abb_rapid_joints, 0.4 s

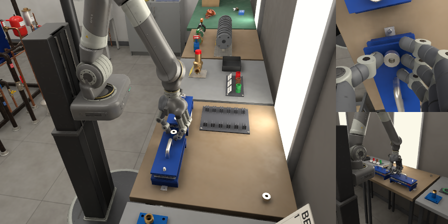R joints 7 11 -12 138 -5 36 -13, 389 -110 947, 0 0 -100, 95 -32 0, 28, tips 0 -26 176, 30 20 177, 0 25 178, -30 20 177. Torso joints 784. Base. Camera 483 -961 1647, -11 81 -58, 99 9 -5
MoveAbsJ [7.4,11.3,-11.6,138.3,-4.9,35.8,-12.7], vmax, fine, tool0;
g_MoveTo 28.0;
Set_thumb [0.0,-26.1,175.8];
Set_index [30.3,19.6,177.4];
Set_middle [0.0,25.2,178.4];
Set_ring [-30.3,20.3,177.2];
Set_torso [784.5];
Set_base [0.0,0.0,0.0];

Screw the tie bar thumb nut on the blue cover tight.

MoveAbsJ [15.0,10.5,-3.5,138.2,-8.4,36.3,-56.7], vmax, fine, tool0;
g_MoveTo 33.8;
Set_thumb [0.0,-29.1,175.8];
Set_index [30.3,26.4,178.4];
Set_middle [0.0,27.6,177.5];
Set_ring [-30.3,25.4,178.2];
Set_base [0.1,0.0,0.0];
